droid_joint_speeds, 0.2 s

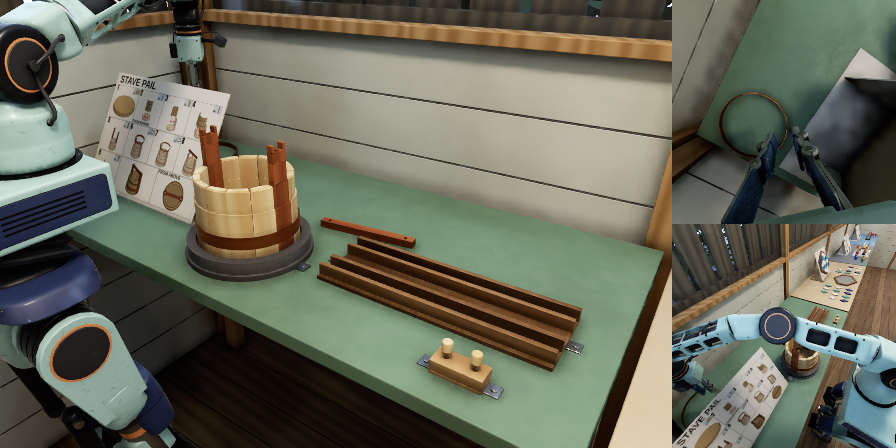R joints -15 71 46 42 -44 78 -93, 625 339 175, -1 0 -100, -68 -73 0, 26. Torso joints 435. Base. Camera -305 -837 545, 71 54 -45, 60 -80 -1

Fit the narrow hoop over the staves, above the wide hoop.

[-0.01, 0.11, -0.05, 0.01, -0.02, -0.12, 0.00, 0.81, 0.000, 0.000, 0.000, 0.00]
